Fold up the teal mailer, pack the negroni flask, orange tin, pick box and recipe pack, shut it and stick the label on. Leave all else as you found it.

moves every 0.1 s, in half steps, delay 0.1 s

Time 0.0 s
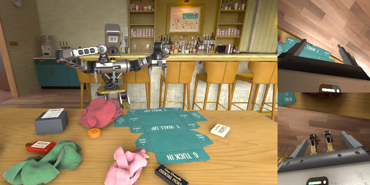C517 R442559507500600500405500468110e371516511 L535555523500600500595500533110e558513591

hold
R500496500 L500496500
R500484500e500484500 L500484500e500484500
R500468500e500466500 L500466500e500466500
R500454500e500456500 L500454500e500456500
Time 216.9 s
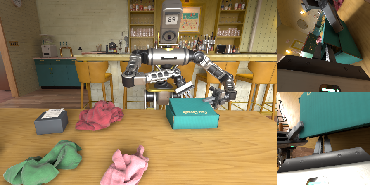C517 R584585463548581466414551498006e486547471 L595578450408510462500597526016e672561537

L566500501500502498500e505490518
L566496501500504494500e507488514
L540484499494512478500
L508472497489520463500
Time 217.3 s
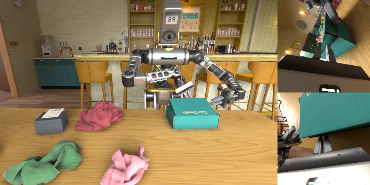C517 R584585463548581465414550498006e486547471 L607577450408513464504597525015e673559540

L490466497489524455500
L490466497488524453500
L492466497488524453500
L488468497488522453500
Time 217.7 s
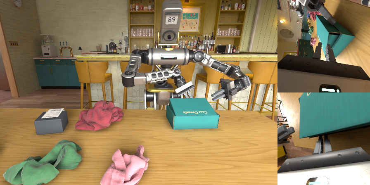C517 R584585463548581465414551498006e486547471 L605569450413545479544589511015e680544528

L470474496491518463500
L450482496494512476500
L440492496497506488500
L440500497
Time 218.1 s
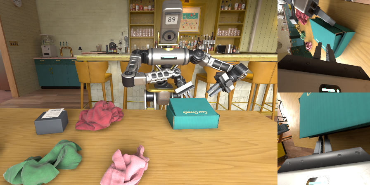C517 R584585463548581465414551498006e486547471 L597565449422561484561579502015e678544519

L460518499
L482538499
L494550498
L496552498
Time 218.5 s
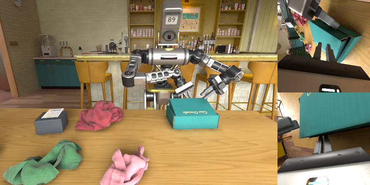C517 R584585463548581465414550498006e486547471 L590570449422561485562579502015e674549515

L500546498
L500542498
L500538500
L498536500
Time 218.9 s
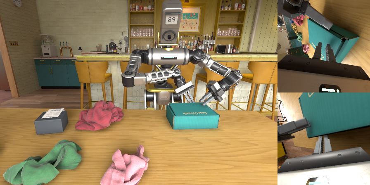C517 R584585463548581466414551498006e486547471 L590579449422561484561579501015e673553516

L498524500
hold
hold
R495478490500500502500
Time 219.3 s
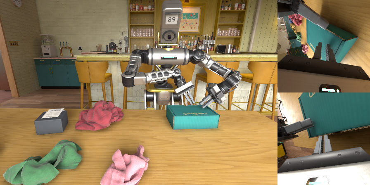C517 R584585463548581466414550498006e486547471 L590582449422561484561579501015e673554517

R487448481496498504510 L500504500
R460442447479488514500e471442486 L500502502
R430466417462478525514e443432492 L500500502
R410480400452472534500 L500498502
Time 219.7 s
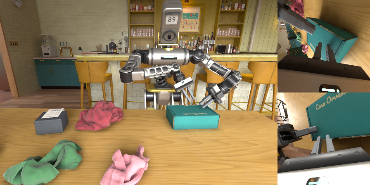C517 R575576452543580457410540483026e480537469 L590582449422561484561579502015e673554517

R404486401453472538500 L500498502
R397488407455472541500 L500496502
R391488414455472547500 L500494500
R386486422458472551500e434452529 L500492500
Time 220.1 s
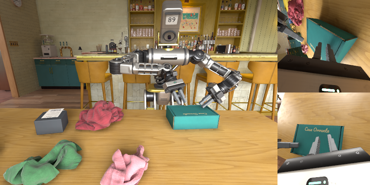C517 R553573432530573439410500456026e465527473 L590581449422561485562579502015e673554517

R382486429462472555500e438450533 L500492500
R377486437464472561500e443456536 L500494500
R374486445469474565500e445460540 L500494500
R372484455471476566500e447466544 L500494500
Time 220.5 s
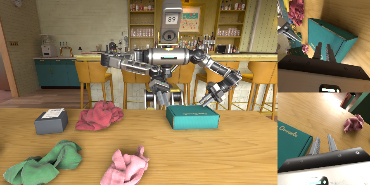C517 R527570418514564425432451445026e452517480 L590580449422561485562579502015e673553517

R371484462475476568500e449472548 L500492500
R369486470479476572500e454474550 L500492500
R372486477483476573500 L500492498
R375486485488478575500 L500494500
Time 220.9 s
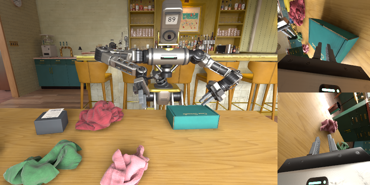C517 R499566411498554416478418448026e441511492 L590578449422561485562579502015e673552516

R375488491490480575500 L500494500
R378486499494482577500e460512561 L500492500
R380488507498482576500e461520567 L500492500
R382490511502482578500e463526571 L500492500
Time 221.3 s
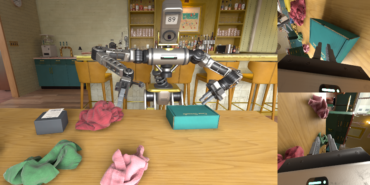C517 R475564411484545412527416452026e435512501 L590577449422561485562579502015e673552516

R385488515504484578500e469522570 L500492500
R389490520508486578500e473522568 L500494500
R394490526510486577500 L500492500
R396490532514486577500 L500492500
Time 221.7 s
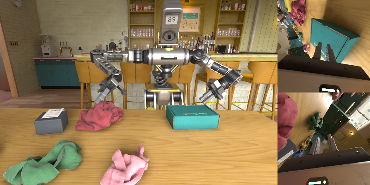C517 R451562414471536411573448455026e428517517 L590575449422561485562579502015e673552516

R398490536516488575500 L500494500
R403492539518490575500 L500494500
R407492541520490577500 L500494500
R411492545524490576500 L500494500
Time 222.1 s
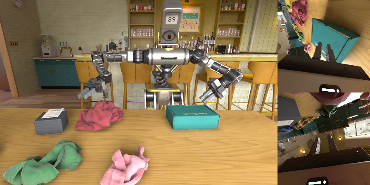C517 R429560422461527412592502460026e425520532 L590574449422561485562579502015e674551516

R413494549526492574500 L500494500
R418494552527492572500 L500494500
R420494554529492572500 L500496500
R422494556531494572500 L500496500
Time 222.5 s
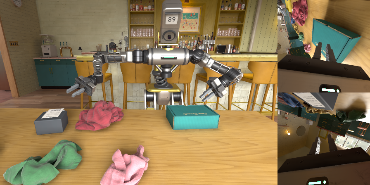C517 R410558433454521414577557472026e425522546 L590572449422561485562579502015e674551515

R428496558533496572500 L500496500
R430496561535496570500 L500496500
R435496563535496568500e511490545 L500496500
R440496559533496562500e513494541 L500496500
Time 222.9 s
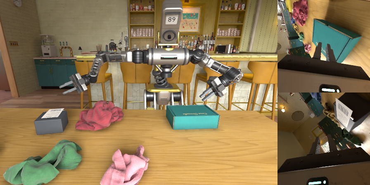C517 R393557448446515417531595497026e428519559 L590571449422561485562579502015e674551515

R451498546526498552500
R472500526516500529500 L500498500
R491500509507500510500
hold
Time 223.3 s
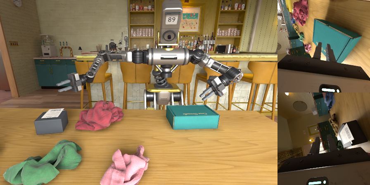C517 R386557454444513418507599511026e429518563 L590571449422561485562579502015e674550515

hold
hold
R498528498
R494558498498498498500
R488576497
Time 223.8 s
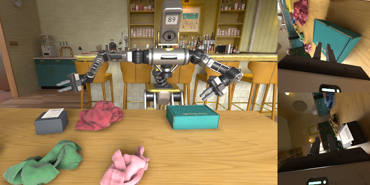C517 R386559454444513418507599511026e429519562 L590571449422561485562579502015e674550515

R488582497500498500500
R490578497
R490570495500498500500e487498431
R493556490e489496429
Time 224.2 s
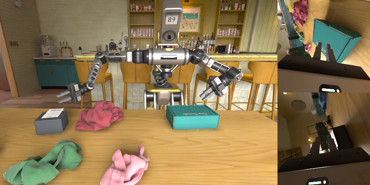C517 R383577454445512417507599510026e425521548 L590571449422561485562579502015e674550515

R499542484e496502440
R502520474
R505506465
R509502461
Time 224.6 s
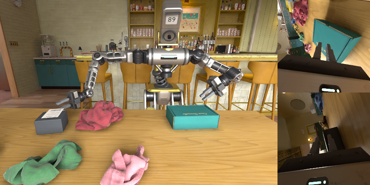C517 R383585449446512417507599510026e425522537 L590571449422561485562579502015e674550515

R507500463
R504500478
hold
L500500500
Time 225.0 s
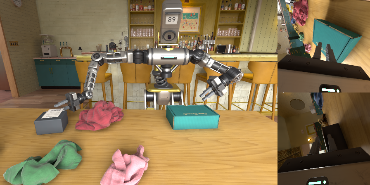C517 R384585443446512417507599510026e425522533 L590571449422561485562579502015e674550515

R500500500500500500474
hold
hold
hold
hold
